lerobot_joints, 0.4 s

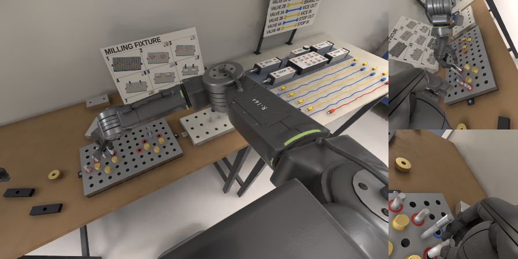R joints 82 12 -103 89 47 -50 60, 535 98 78, 3 3 -100, 81 58 4, 4, tips 13 32 104, 20 48 105, 6 48 105, -9 35 47, -18 35 43. L joints 104 87 -103 110 118 -64 -48, 429 337 210, 0 0 -100, -42 91 0, 81, tips 13 10 103, 18 -89 104, 3 -90 105, -11 -90 102, -24 -88 86. Torso joints 768. Base. Camera 121 -32 581, 54 -28 -79, -45 -89 0
{"right_j1.pos": 82.0, "right_j2.pos": 11.8, "right_j3.pos": -103.0, "right_j4.pos": 88.8, "right_j5.pos": 47.4, "right_j6.pos": -49.6, "right_j7.pos": 60.2, "right_grip.pos": 5, "right_thumb_x.pos": 12.7, "right_thumb_y.pos": 31.6, "right_thumb_z.pos": 103.8, "right_index_x.pos": 20.4, "right_index_y.pos": 47.8, "right_index_z.pos": 105.3, "right_middle_x.pos": 5.7, "right_middle_y.pos": 48.0, "right_middle_z.pos": 105.1, "right_ring_x.pos": -8.8, "right_ring_y.pos": 35.2, "right_ring_z.pos": 47.2, "right_little_x.pos": -18.3, "right_little_y.pos": 35.1, "right_little_z.pos": 42.5, "left_j1.pos": 104.2, "left_j2.pos": 86.7, "left_j3.pos": -103.0, "left_j4.pos": 109.7, "left_j5.pos": 117.5, "left_j6.pos": -64.0, "left_j7.pos": -48.4, "left_grip.pos": 100, "left_thumb_x.pos": 12.7, "left_thumb_y.pos": 10.3, "left_thumb_z.pos": 103.3, "left_index_x.pos": 17.7, "left_index_y.pos": -89.0, "left_index_z.pos": 104.3, "left_middle_x.pos": 3.3, "left_middle_y.pos": -89.5, "left_middle_z.pos": 105.2, "left_ring_x.pos": -10.5, "left_ring_y.pos": -90.1, "left_ring_z.pos": 102.1, "left_little_x.pos": -23.6, "left_little_y.pos": -87.9, "left_little_z.pos": 85.7, "t1.pos": 768.3, "forward.pos": 0.0, "left.pos": 0.0, "turn_left.pos": 0.0}

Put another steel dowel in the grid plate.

{"right_j1.pos": 81.8, "right_j2.pos": 12.1, "right_j3.pos": -103.1, "right_j4.pos": 88.8, "right_j5.pos": 47.1, "right_j6.pos": -49.4, "right_j7.pos": 60.2, "right_grip.pos": 0, "right_thumb_x.pos": 14.4, "right_thumb_y.pos": 44.3, "right_thumb_z.pos": 98.9, "right_index_x.pos": 18.9, "right_index_y.pos": 41.5, "right_index_z.pos": 103.1, "right_middle_x.pos": 5.2, "right_middle_y.pos": 41.1, "right_middle_z.pos": 102.0, "right_ring_x.pos": -8.9, "right_ring_y.pos": 35.3, "right_ring_z.pos": 47.2, "right_little_x.pos": -18.0, "right_little_y.pos": 35.1, "right_little_z.pos": 42.4, "left_j1.pos": 104.2, "left_j2.pos": 86.7, "left_j3.pos": -103.0, "left_j4.pos": 109.6, "left_j5.pos": 117.6, "left_j6.pos": -64.0, "left_j7.pos": -48.5, "left_grip.pos": 100, "left_thumb_x.pos": 12.6, "left_thumb_y.pos": 10.3, "left_thumb_z.pos": 103.3, "left_index_x.pos": 17.8, "left_index_y.pos": -89.0, "left_index_z.pos": 104.3, "left_middle_x.pos": 3.3, "left_middle_y.pos": -89.5, "left_middle_z.pos": 105.2, "left_ring_x.pos": -10.6, "left_ring_y.pos": -90.1, "left_ring_z.pos": 102.1, "left_little_x.pos": -23.6, "left_little_y.pos": -87.9, "left_little_z.pos": 85.7, "t1.pos": 768.2, "forward.pos": 0.0, "left.pos": -0.2, "turn_left.pos": 0.0}
